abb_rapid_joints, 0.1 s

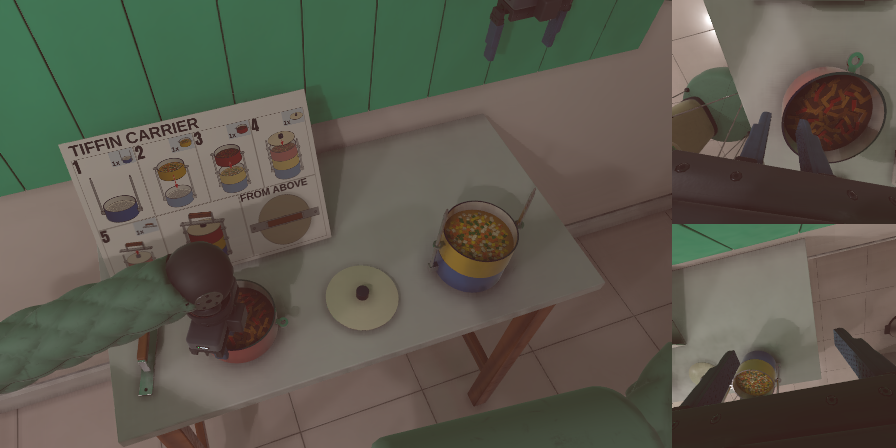R joints -25 132 32 95 127 -87 25, 731 -450 316, 0 0 -100, 0 -100 0, 110. L joints 99 58 -84 143 103 -94 -32, 468 186 93, 0 0 -100, 89 -46 1, 30. Torso joints 454. Camera 67 155 918, 55 -21 -81, -35 -94 1
T_ROB_R: MoveAbsJ [-24.6,131.9,32.0,95.1,127.2,-86.9,24.8], vmax, fine, tool0;
T_ROB_R: g_MoveTo 110.0;
T_ROB_L: MoveAbsJ [99.2,57.8,-84.1,142.6,103.2,-94.0,-31.6], vmax, fine, tool0;
T_ROB_L: g_MoveTo 30.2;
Set_torso [454.4];

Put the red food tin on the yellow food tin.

T_ROB_L: MoveAbsJ [97.3,58.3,-85.2,143.2,100.5,-93.2,-31.7], vmax, fine, tool0;
